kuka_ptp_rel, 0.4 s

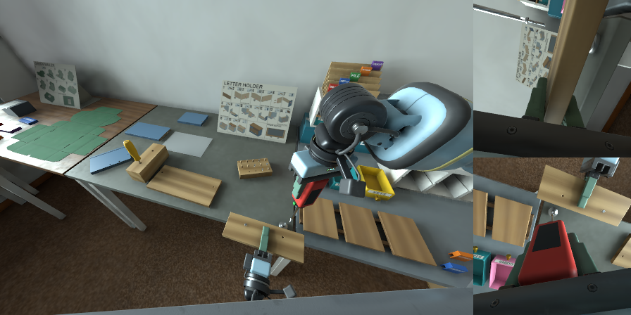R joints 112 47 -77 126 -84 101 68, 390 -186 1016, 0 0 -100, -19 98 0, 42. L joints 20 3 -65 96 -91 -45 -2, 370 -108 814, 94 -33 1, 0 -1 -100, 16. Torso joints 432. Base. Head -3 45. Camera 182 -5 1345, 71 -4 -70, -5 -100 0

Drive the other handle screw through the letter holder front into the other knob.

R: PTP_REL {A1 -0.08, A2 0.55, A3 -0.01, A4 0.78, A5 0.15, A6 -0.12, A7 0.24}
R: GRIP(32.1)
L: PTP_REL {A1 -0.04, A2 -0.01, A3 -0.08, A4 -0.21, A5 -0.15, A6 -0.09, A7 0.24}
L: GRIP(0.0)
SET_torso({t1 0.9})
